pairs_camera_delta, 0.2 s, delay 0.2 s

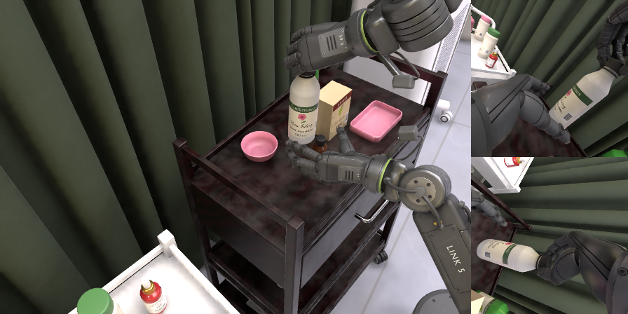R 120 -150 694, -8 -2 100, -98 20 -8, 24, tips 15 21 104, 19 57 106, 5 58 106, -10 50 102, -23 53 92. L 145 -33 755, -30 -55 78, 95 -28 16, 81, tips 13 10 103, 18 -89 104, 3 -90 105, -11 -90 102, -24 -88 86. Camera 1440, -8 -68 -73

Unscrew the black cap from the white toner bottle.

R: position x=+0 y=+0 z=+0 grip=-15 thumb thumb_x=+3 thumb_y=+30 thumb_z=-13 index index_x=-2 index_y=-19 index_z=-7 middle middle_x=+0 middle_y=-13 middle_z=-5 | L: position x=-13 y=-31 z=+27 rotation rx=+3.0 ry=-1.0 rz=+0.6 thumb thumb_x=+0 thumb_y=-2 thumb_z=+1 index index_x=+0 index_y=+2 index_z=+1 middle middle_x=+0 middle_y=+3 middle_z=+0 ring ring_x=+0 ring_y=+3 ring_z=+0 little little_x=+0 little_y=+3 little_z=+2
